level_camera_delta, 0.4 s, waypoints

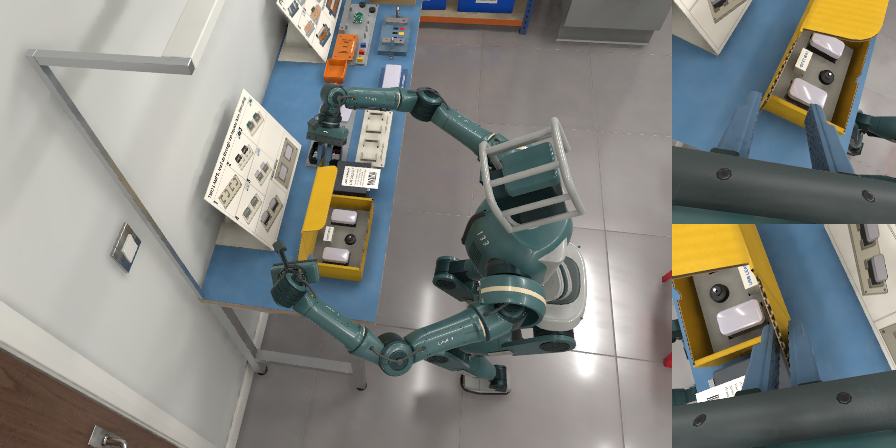R -145 1296 1006, -22 78 -59, -94 0 34, 10. L -192 1254 669, 3 69 73, 100 -8 4, 40. Base. Camera 1480, -7 85 52, 100 8 0

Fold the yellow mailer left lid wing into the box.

R500500499 L495505507487504509500 B500500500
